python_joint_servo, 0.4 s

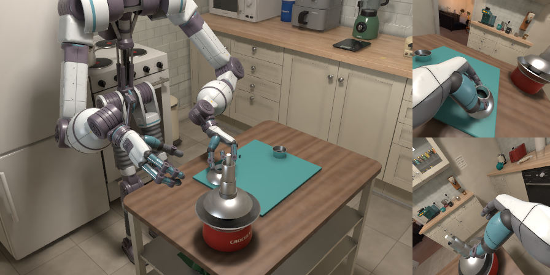R joints 23 20 9 107 36 -56 58, 760 -326 297, 55 69 -46, 78 -62 0, 100, tips 21 -3 153, 30 118 155, 6 118 155. L joints 28 34 -60 113 -18 -62 129, 591 4 60, 45 -59 -67, -80 -60 0, 25, tips 21 -25 153, 22 -87 155, 9 -54 86. Torso joints 562. Base. Camera 1543 -893 929, -66 57 -49, 66 75 -1
right.servo_j([0.395, 0.346, 0.166, 1.863, 0.633, -0.983, 1.008])
right.gripper.move(0.100)
right.move_thumb(0.021, -0.003, 0.153)
right.move_index(0.030, 0.118, 0.155)
right.move_middle(0.006, 0.118, 0.155)
left.servo_j([0.489, 0.602, -1.055, 1.971, -0.307, -1.074, 2.250])
left.gripper.move(0.025)
left.move_thumb(0.021, -0.025, 0.153)
left.move_index(0.022, -0.087, 0.155)
left.move_middle(0.009, -0.054, 0.086)
torso.move(0.562)
base.move(0.000, 0.000, 0.000)

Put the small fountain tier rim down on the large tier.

right.servo_j([0.394, 0.346, 0.166, 1.861, 0.634, -0.982, 1.007])
right.move_thumb(0.021, -0.002, 0.153)
left.servo_j([0.592, 0.573, -1.036, 2.033, -0.175, -1.188, 2.160])
left.gripper.move(0.011)
left.move_thumb(0.021, -0.035, 0.151)
left.move_index(0.023, -0.076, 0.153)
left.move_middle(0.009, -0.054, 0.080)
